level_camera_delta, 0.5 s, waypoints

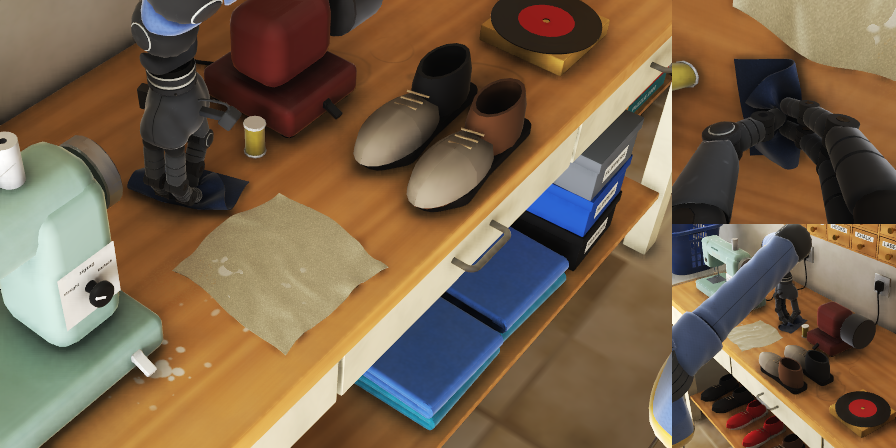R -165 1004 1097, 2 100 6, -40 6 -92, 0, tips 0 -10 177, 15 5 179, -15 5 179. Camera 1028, 2 70 72, 100 -3 0

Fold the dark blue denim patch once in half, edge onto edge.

R500506500497500501500t500528484i500477488m500477488
